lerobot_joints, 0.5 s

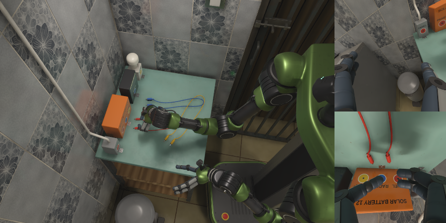R joints -4 17 104 -42 -91 -87, 657 -260 862, 53 0 -85, -1 100 -1, 24, tips 0 -21 129, 12 20 130, -12 20 131. L joints -35 -20 143 0 -65 72, 467 53 951, 97 7 -25, -8 -83 -55, 126, tips 0 75 145, 12 -74 147, -12 -74 147. Torso joints 518. Base. Camera 487 353 2156, 2 -46 -89, -100 0 -2
{"right_j1.pos": -4.0, "right_j2.pos": 16.6, "right_j3.pos": 103.8, "right_j4.pos": -42.1, "right_j5.pos": -90.7, "right_j6.pos": -86.8, "right_grip.pos": 19, "right_thumb_x.pos": 0.0, "right_thumb_y.pos": -21.2, "right_thumb_z.pos": 129.3, "right_index_x.pos": 11.5, "right_index_y.pos": 20.1, "right_index_z.pos": 130.5, "right_middle_x.pos": -11.5, "right_middle_y.pos": 19.9, "right_middle_z.pos": 130.6, "left_j1.pos": -35.3, "left_j2.pos": -20.3, "left_j3.pos": 142.5, "left_j4.pos": -0.3, "left_j5.pos": -65.0, "left_j6.pos": 72.4, "left_grip.pos": 100, "left_thumb_x.pos": 0.0, "left_thumb_y.pos": 75.2, "left_thumb_z.pos": 145.4, "left_index_x.pos": 11.5, "left_index_y.pos": -74.1, "left_index_z.pos": 146.5, "left_middle_x.pos": -11.5, "left_middle_y.pos": -74.1, "left_middle_z.pos": 146.5, "t1.pos": 518.1, "forward.pos": 0.0, "left.pos": 0.0, "turn_left.pos": 0.0}

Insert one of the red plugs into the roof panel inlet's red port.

{"right_j1.pos": -3.5, "right_j2.pos": 16.0, "right_j3.pos": 102.8, "right_j4.pos": -44.7, "right_j5.pos": -89.7, "right_j6.pos": -88.7, "right_grip.pos": 19, "right_thumb_x.pos": 0.0, "right_thumb_y.pos": -20.7, "right_thumb_z.pos": 129.3, "right_index_x.pos": 11.5, "right_index_y.pos": 19.5, "right_index_z.pos": 130.3, "right_middle_x.pos": -11.5, "right_middle_y.pos": 19.4, "right_middle_z.pos": 130.4, "left_j1.pos": -35.3, "left_j2.pos": -20.3, "left_j3.pos": 142.6, "left_j4.pos": -0.3, "left_j5.pos": -65.0, "left_j6.pos": 72.5, "left_grip.pos": 100, "left_thumb_x.pos": 0.0, "left_thumb_y.pos": 75.2, "left_thumb_z.pos": 145.4, "left_index_x.pos": 11.5, "left_index_y.pos": -74.1, "left_index_z.pos": 146.5, "left_middle_x.pos": -11.5, "left_middle_y.pos": -74.1, "left_middle_z.pos": 146.5, "t1.pos": 518.1, "forward.pos": 0.1, "left.pos": -0.1, "turn_left.pos": 0.0}
